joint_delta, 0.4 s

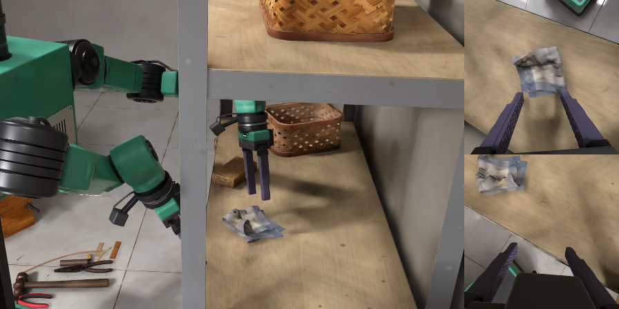R joints 103 18 -123 127 52 -51 82, 388 83 644, 33 29 -90, 67 -74 0, 80. L joints 12 63 -4 94 -104 87 -130, 446 312 657, 21 -22 -95, -66 69 -31, 60. Torso joints 510. Camera 768 -787 1312, -30 85 -44, 94 34 3

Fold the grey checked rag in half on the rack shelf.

R500500500501500500500501 L779386287405318627481500
